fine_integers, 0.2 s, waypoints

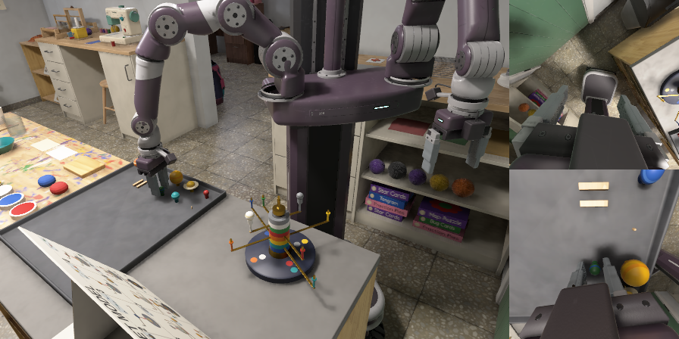R 55 -579 31, 0 0 -100, -82 57 0, 33. L 395 119 218, 0 0 -100, 0 -100 0, 94. Base. Camera 990 -377 621, -85 9 -51, 14 99 -6
5523,-57900,3054,-14539,27824,4,3345,39530,11865,21796,-31402,0,23,9400,0,0,0

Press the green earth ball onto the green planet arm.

5548,-57942,3050,-14541,27828,-1,0,39531,11876,21795,-31412,0,16,9400,0,2,0
